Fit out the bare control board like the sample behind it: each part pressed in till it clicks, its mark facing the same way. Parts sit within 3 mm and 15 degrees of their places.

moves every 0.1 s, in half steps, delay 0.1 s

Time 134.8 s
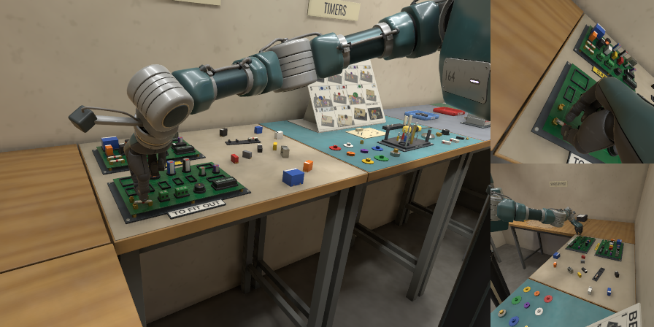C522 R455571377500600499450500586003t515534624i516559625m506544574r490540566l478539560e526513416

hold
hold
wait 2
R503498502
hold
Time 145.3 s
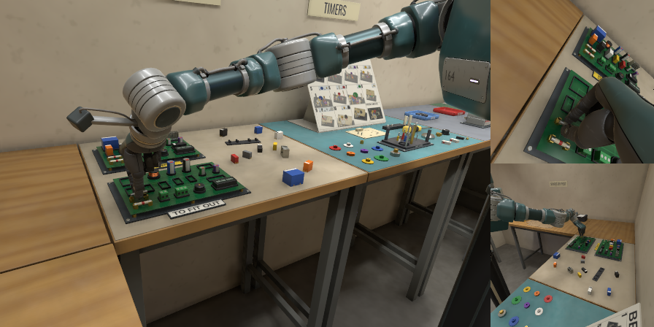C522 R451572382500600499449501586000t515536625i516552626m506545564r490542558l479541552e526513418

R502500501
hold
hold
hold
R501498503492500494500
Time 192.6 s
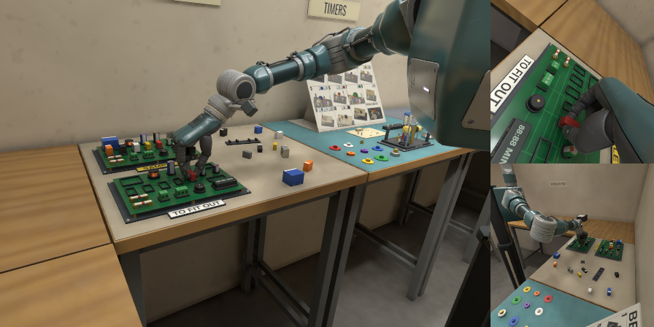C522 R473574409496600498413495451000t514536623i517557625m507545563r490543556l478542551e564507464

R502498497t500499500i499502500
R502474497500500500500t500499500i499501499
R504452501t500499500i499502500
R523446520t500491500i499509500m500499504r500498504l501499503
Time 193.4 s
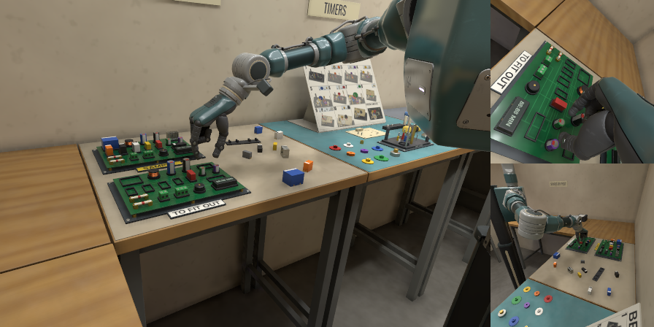C522 R486565424496600498412496454017t515524624i515569625m506543570r490541562l478540556e582496467

R606500604501514496500m500500502r500500502l500500502
R610500601501516496500m500500502
R611500600501518496500m500500502r500500502
R614500595501516496500m500500502r500500502l501500501e591442463
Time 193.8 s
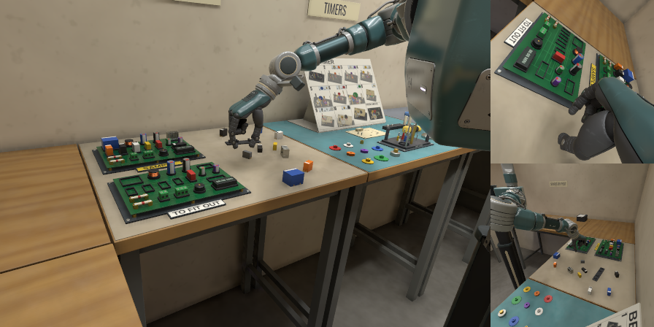C522 R508565445498600499407498464018t515524624i515570625m506544572r490541564l478539558e605482463

R614502592501512498500m500500502e583456460
R608512583501508498500r500499501e572478462
R597526571501506498500l500500501e555492469
R563538543e523506487
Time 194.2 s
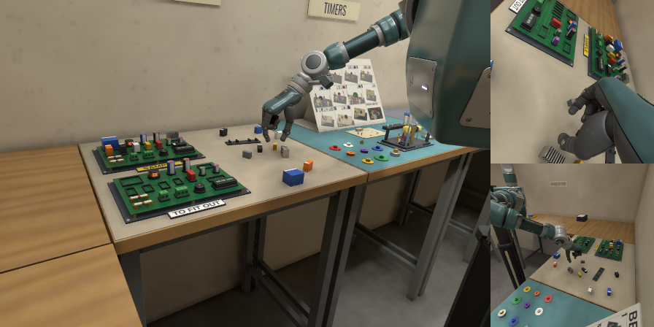C522 R530568463499600499404499471018t515524624i515570625m506543574r490541566l479539559e620476455

R528536519
R503524502
hold
hold
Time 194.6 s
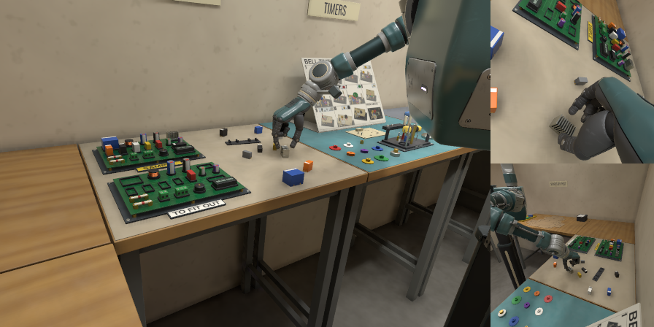C522 R533573466500600499404499471018t515524624i515570625m506543574r490540566l479539560e620477455

hold
R502510497t500502500i499499500
R503520495500502500500t500505500i499497500
R502518497
Rt500504500i500496500
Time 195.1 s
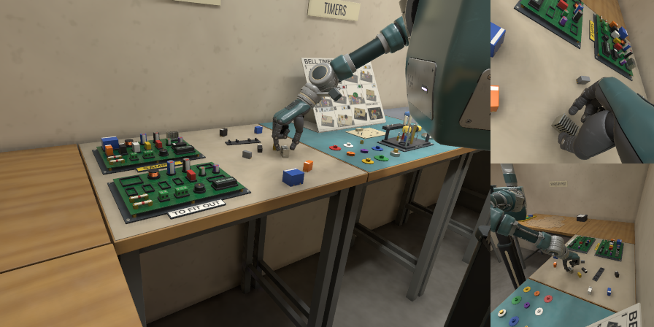C522 R534575465500600499404499472015t515527624i515569625m506543574r490540566l479539560e619478456

Rt500504500i500496500
Ri500496500
Rt500503500i501496500
Rt500503500i501496500
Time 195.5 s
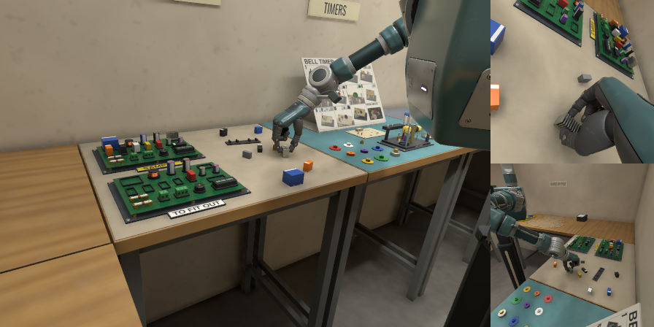C522 R534576465500600499404500472008t515531624i515565625m506543574r490540566l479539560e619478456

Rt500504500i501496500
Rt499500500i499500500
Rt500505498i500495498m500500499r500500499l500500499
Rt501510496i501489496m500500497r500500497l500500497
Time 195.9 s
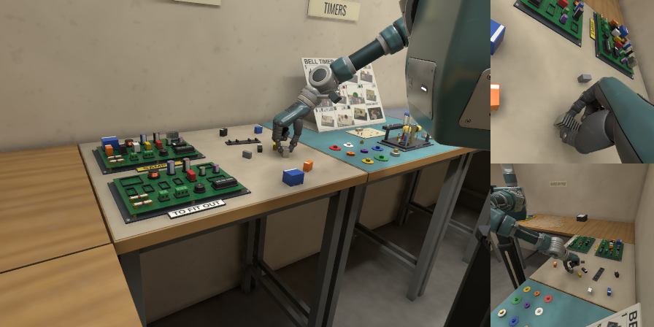C522 R534576465500600499404499472007t515532625i515563626m506544574r490540566l479539560e619478456

Rt502514496i502486496l501500497
Ri502488496m500500497r500500497
Rm500500497r500500497l501501498
R495486494500494500500m500500497l500500498
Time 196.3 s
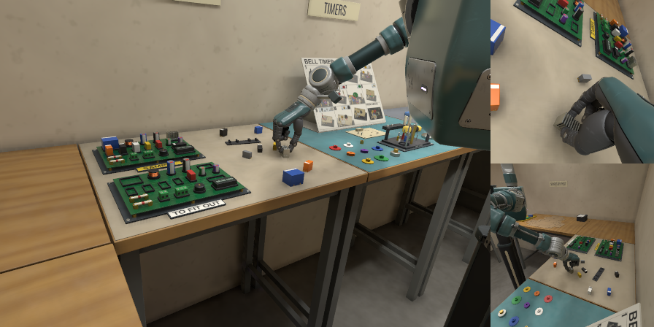C522 R534576465500600499404500472004t515533624i515561625m506544571r491540563l479539557e619478456

R485462487500482500500m500500497r499500497l500500498
R460448473500458500500m500500497r499500497l500500498
R431452455500432500500
R407468441500412500500m500500497r500501497l500501498
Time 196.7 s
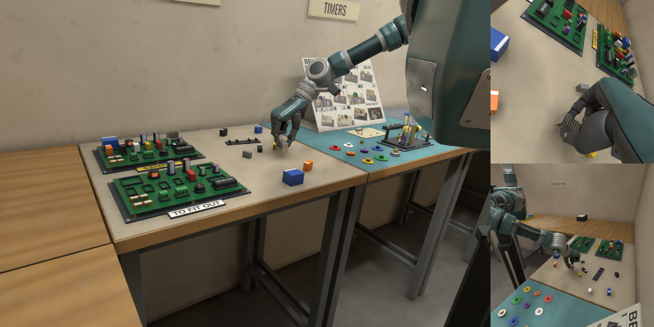C522 R529569462499600500412499453004t515533624i516561625m506544567r490540559l479540554e615480458

R397484435500404500500
R396496432500402500500m500500497l500501498
R398500430500402500500
R400500430500402500500m500501498r500501499l500501499
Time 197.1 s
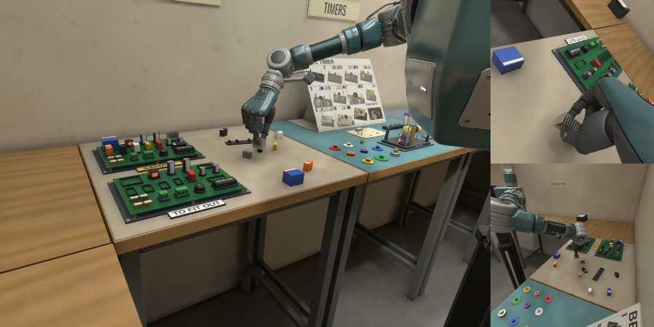C522 R508566449499600499460499409004t515533624i516561625m506544564r490541557l478541552e588491467

R401498428499404502500e330540498
R403498429501404503500e325530480
R405498430502404501500r500502499
R422508440502418501500
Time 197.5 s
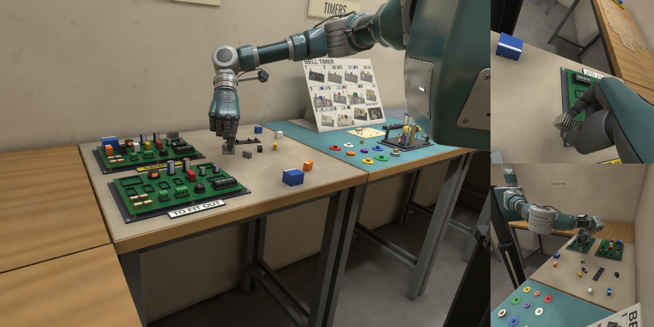C522 R488565435498600498526499404005t515533624i516561625m507545563r490542556l478542551e553498464

R449520458500442500500
R479522478500468500500
R496512492
R501504498502498501500
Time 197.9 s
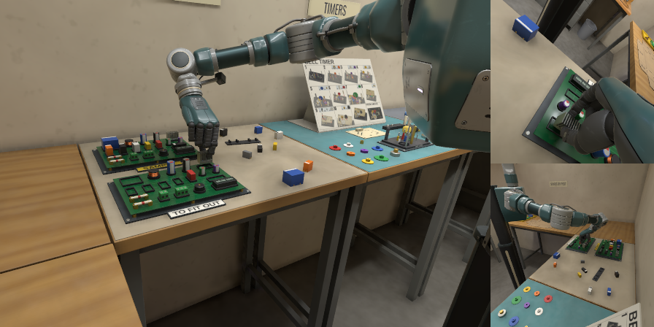C522 R478569428499600498559499419005t515533624i516561625m507545563r490543556l478542551e539502458

R501500498
hold
R501498496500500500500
R502502497500498500500
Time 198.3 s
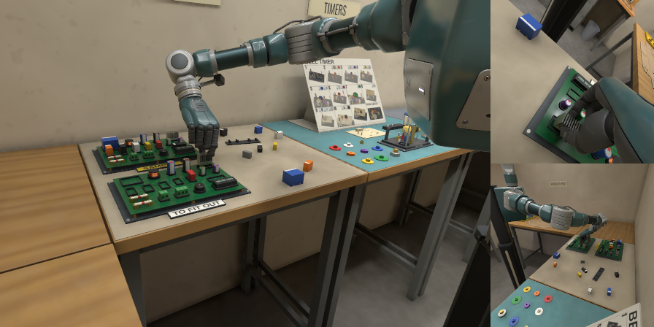C522 R478569428498600498559500419005t515533624i516561625m507545563r490543556l478542551e539502458

R503508499
R503512499
R501512498
R501508498
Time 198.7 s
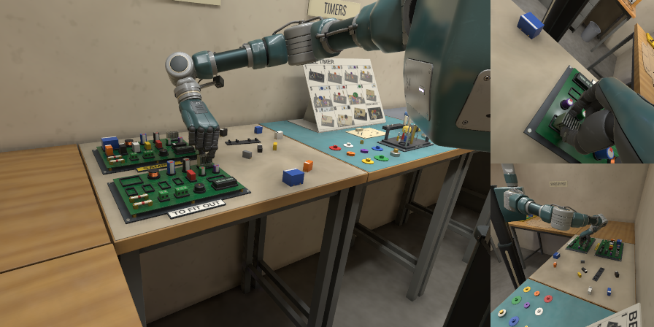C522 R479571428499600498560499420005t515533624i516561625m507545563r490543556l478542551e539502457

R501508498
R501508498500500500500
hold
hold
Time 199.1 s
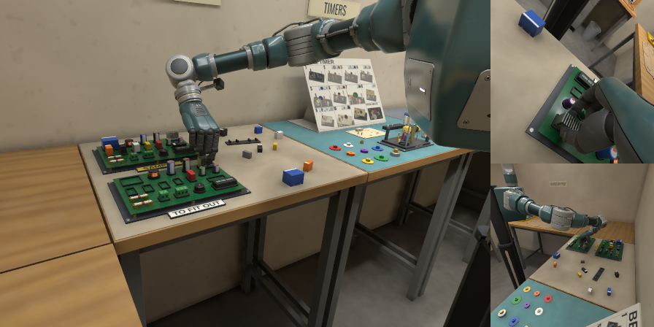C522 R479572429499600498560499420005t516533624i516561625m507545563r490543556l478542551e539503457

R502506497t503523490i504478491m500500501r500499501
R501510498t505537481i507466482
R503516499t506540477i508462478
R504524501t505540478i507461477
R504528501t505539478m500500499r499501499
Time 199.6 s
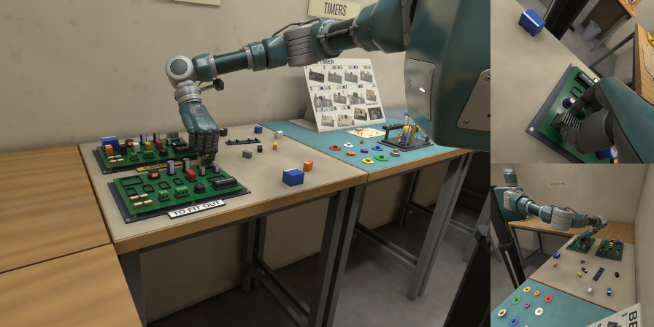C522 R478572429498600498560499420003t516535623i516561624m507545563r490542556l478542551e538503457

R503530499
hold
hold
hold
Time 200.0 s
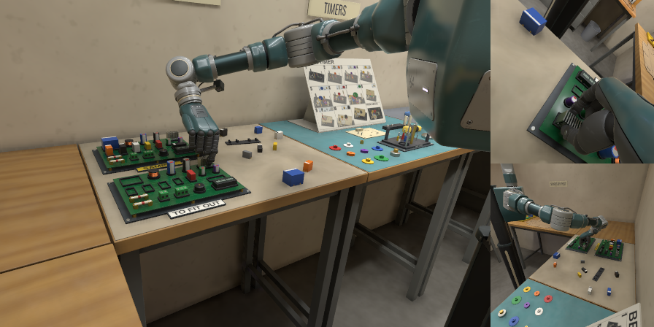C522 R478573429498600497560499420002t516536623i516562625m507545562r490543556l478542551e538504457

R504518498t502521491i504478491
R502508497t500499500i500499500
R502502497500500500500t500499500i500501500e497494501
R501494498t500499500i499501500
R503470499t500499500i500501500
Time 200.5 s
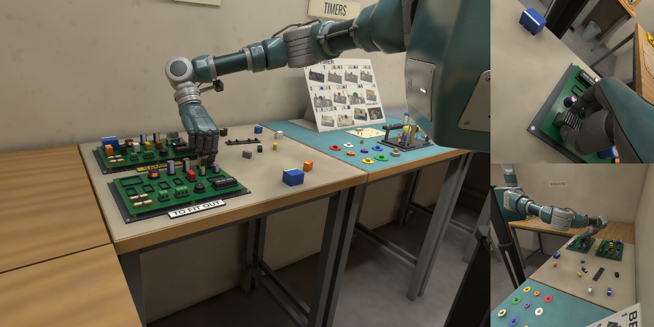C522 R478573429499600497560499420006t516534623i516564625m507545562r490543556l478542551e538503457

R513448506502502501500t500498500i500501500
R540440534502512501500t499488501i500509500m500499504r500498504l501498502
R570448567500522500500t499487501i499511500m500499506r500499503l500499503
R594468593498538499500i499507500r500498507l501498506
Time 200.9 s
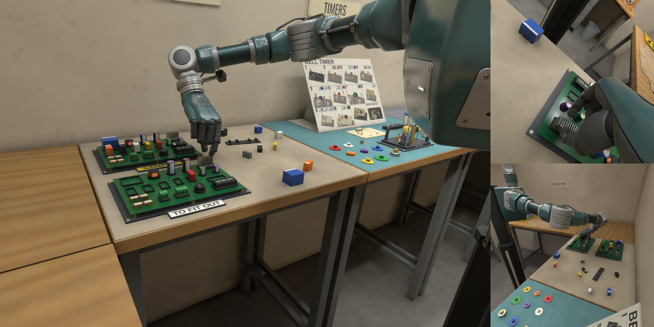C522 R483564434498600498556500417014t516528624i516569625m507544564r490542558l478541552e549498462

R604488603499548497500m500500506l500500504
R608500605502556497500i500499500m500500506r500500504l500500502e627474523
R608500605502558497500r500500502l500500502
R608500605499558497500r500500502
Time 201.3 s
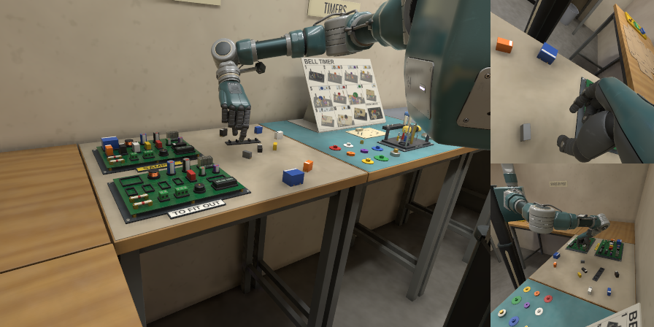C522 R503562455499600499525499403023t515520624i515574625m507544572r490541563l478540557e575493468

R606506604499554497500
R596532594501542498500m500500501r500500502l501500501
R578556577501526498500r500499501
R549562545501512498500
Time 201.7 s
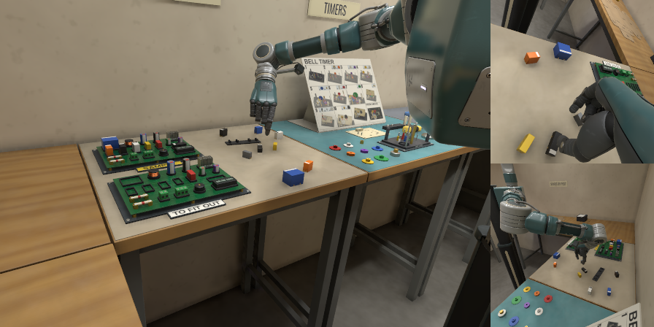C522 R523566476499600499491499400024t515520624i515574625m507544574r490541565l478540559e590490467

R519548518l500499501
R503524499
hold
hold
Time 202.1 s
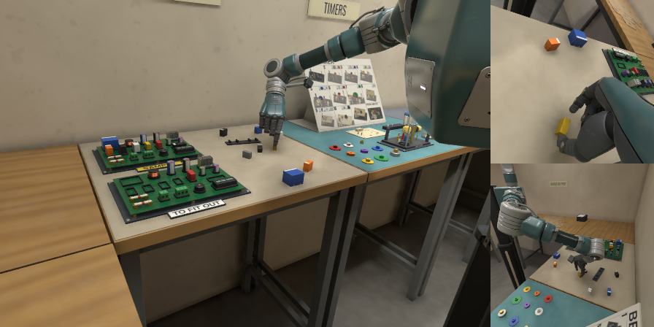C522 R527574480500600499488499401024t515520624i515574625m507544574r490540566l478539560e589492467

hold
hold
R501510498t500504500i500495500
R503520499
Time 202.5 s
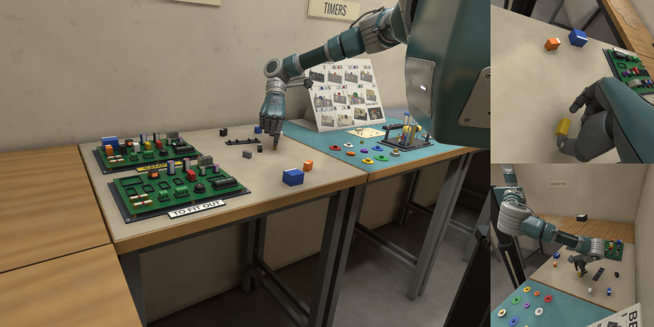C522 R527575480500600499488499401023t515521624i515573625m507544574r490540566l478539560e589492467

R504518498t500504500
Rt500503500i500495500
Rt500503500
Rt500503500i500495500
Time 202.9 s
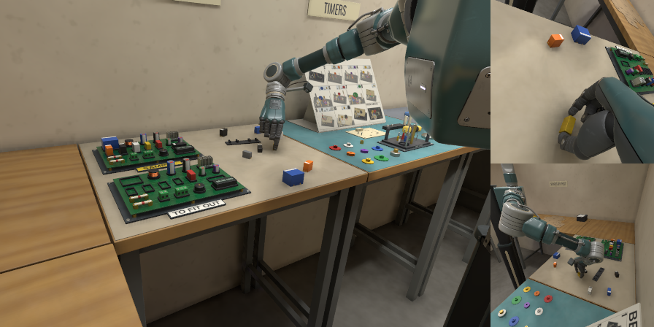C522 R528577480500600499488499401015t515525624i515567625m507544574r490540566l478539560e588492467

Rt500503500i500495500
Rt500504500i500495500
Rt500503499i500497499
Rt500508498i501492497m500500497r500501498l501501498
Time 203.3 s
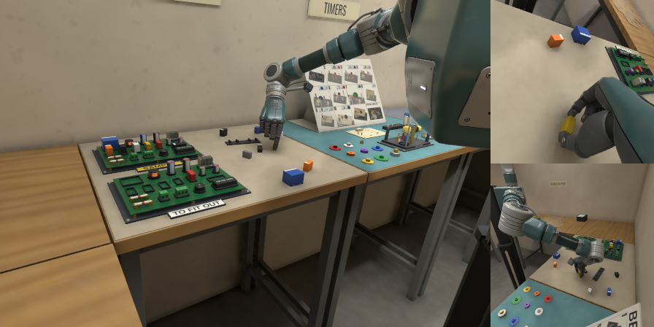C522 R528577480500600499488499401012t515527624i515564626m507544574r490540566l478539560e588492467

Rt501513496i502487495r500500497
Rt501514497m500500497l501501497
Ri502487496m500500497r500500497
Rm500500497r500500497l501500498
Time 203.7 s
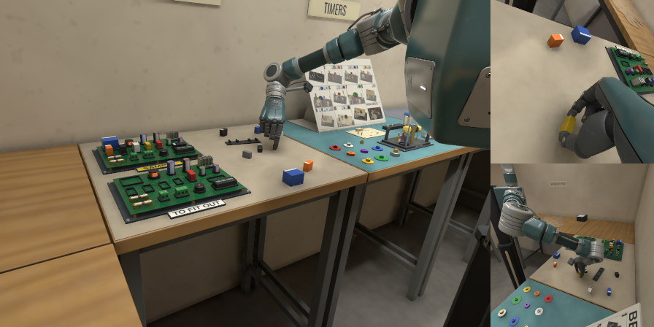C522 R528577480500600499488499401011t515527624i515563625m507544571r490540563l479540557e588492467

Rt501514496m500500497l500500498
R494488491m500500497r500500497l500500498
R482470476
R462446452500496500500m500500497r500501497l500501498
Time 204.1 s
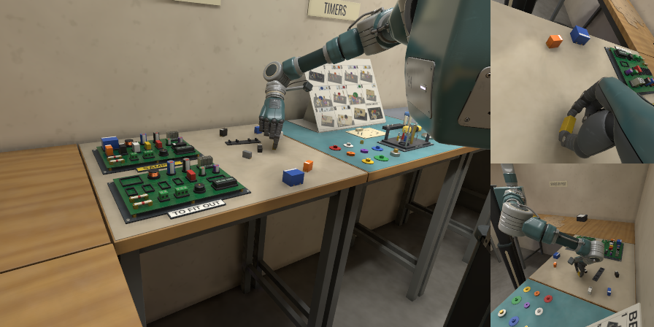C522 R526575479500600499488499401011t515528624i515563625m507544567r490540560l479540554e589492467

R439428422500490500500
R422436401500482500500m500500497r500501498l500501498
R415464391500474500500
R413488393500468500500e419514505
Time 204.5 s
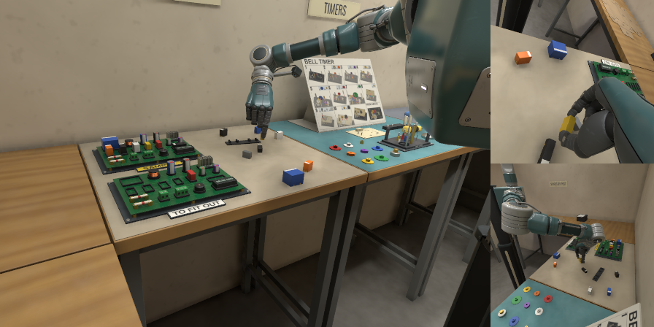C522 R512563461500600499499499400011t515528624i515563625m507544564r490541557l478541552e583492467

R413498393500464500500m500501499r500501499l500501499
R413498393499462502500
R416500389499460502500
R416498392500462500500r499501499
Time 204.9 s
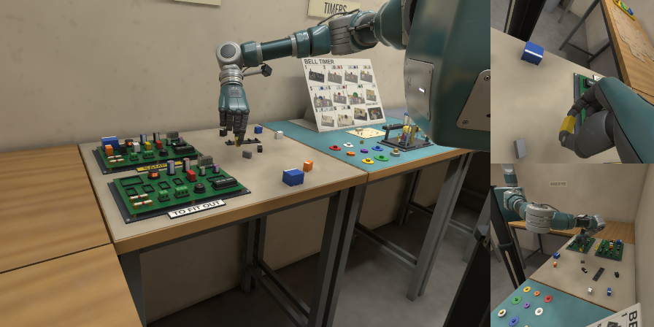C522 R494563439500600499526499403011t515528624i515563625m507545563r490542557l478542551e563496466

R415498394500462500500e380514467
R413498393500466500500
R413498393499470502500
R422508398500478500500
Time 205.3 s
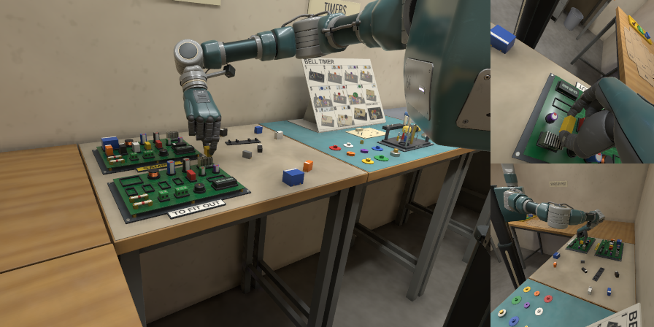C522 R477563418501600499548499412011t515528624i515563625m507545563r489542556l478542551e538499458

R433524411500486500500e408518440
R452534436
R475534466501498503500
R495526489
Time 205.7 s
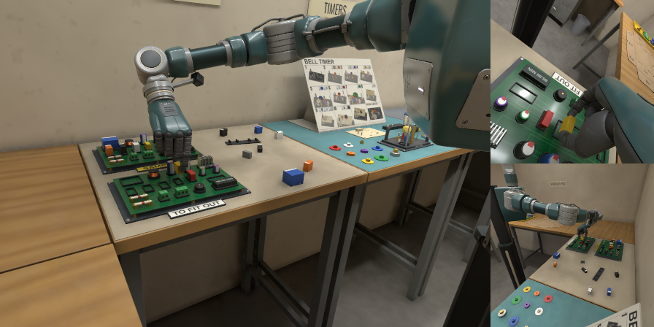C522 R466569404501600500554499416011t515528624i515563625m507545563r489542556l478542551e524503448

hold
R501502498500500500500
hold
hold
